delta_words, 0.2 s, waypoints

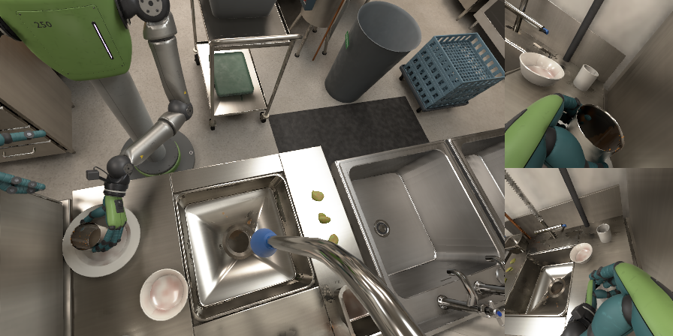R -391 541 193, 76 61 24, 8 28 -96, 96, tips 15 -12 123, 21 106 124, 4 106 125, -13 107 122, -28 104 102. L -364 784 47, -68 34 -64, -69 0 73, 66, tips 16 -6 124, 21 -86 125, 4 -88 125, -12 -89 121, -28 -87 110. Camera 882, 14 93 34, 99 -15 0

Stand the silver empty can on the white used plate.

L left 2 down 24 close 15t501479499i500512500m500507499r500502500l500500500
